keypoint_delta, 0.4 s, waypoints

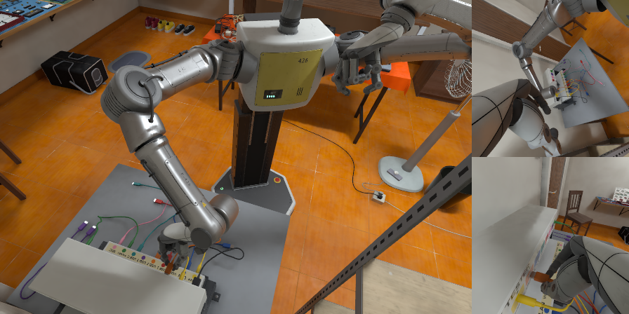R -146 748 248, -13 90 -41, -93 3 36, 3, tips 16 37 134, 17 62 135, 7 49 67, -11 47 60. L 300 355 511, 11 86 -49, 99 -8 9, 17, tips 16 -28 123, 17 -74 124, 7 -47 80, -11 -44 71. Base. Camera 923, 3 76 65, 100 -4 0

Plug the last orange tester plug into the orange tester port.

R501501499495499501503499498t503532486i506468484m500499500r500499500 L500500499504500501495501501t500501500i500500500m500500500r500500499 B500500500
